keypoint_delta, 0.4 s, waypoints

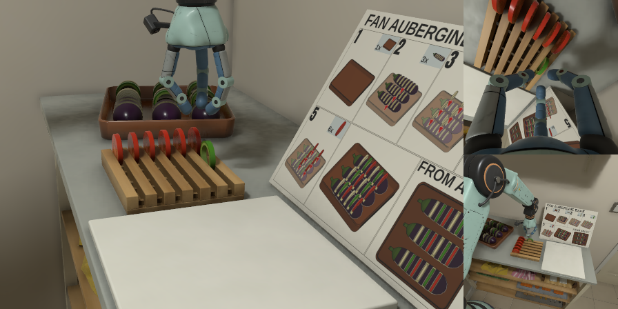R -45 226 889, 3 100 2, 90 -4 43, 26, tips 0 -21 147, 18 11 147, -18 11 147. Base. Camera 346, 1 33 94, 100 -2 0

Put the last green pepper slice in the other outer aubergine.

R520528500496500502490503492t500500500i500500500m501500500
